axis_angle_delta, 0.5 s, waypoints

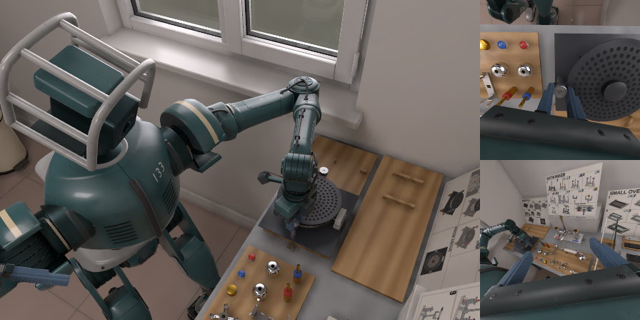R 316 -243 458, 56 68 -47, 73 -67 -10, 110. L 316 287 120, 0 0 -100, -4 100 0, 23. Base. Camera 665 -185 994, -51 45 -74, 71 71 -6

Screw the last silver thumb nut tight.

right position: 0.0 0.0 0.0
left position: -0.1 0.0 0.0; rotation: 0.00 0.00 -1.00 63.0; gripper: 0.0
base: 0.0 0.0 0.0
